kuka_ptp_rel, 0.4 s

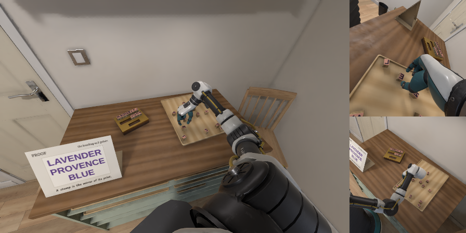R joints 22 53 82 87 -95 -63, 431 -450 911, -7 4 -100, 43 90 0, 18, tips 15 24 125, 15 70 125, 6 43 74, -10 40 66, -21 39 60. Torso joints 364. Base. Head -40 42. Camera 68 -60 1470, 55 -47 -69, -64 -77 1

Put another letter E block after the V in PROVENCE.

PTP_REL {A1 -1.19, A2 -0.56, A3 0.54, A4 -0.42, A5 1.02, A6 -0.13}
GRIP(17.6)
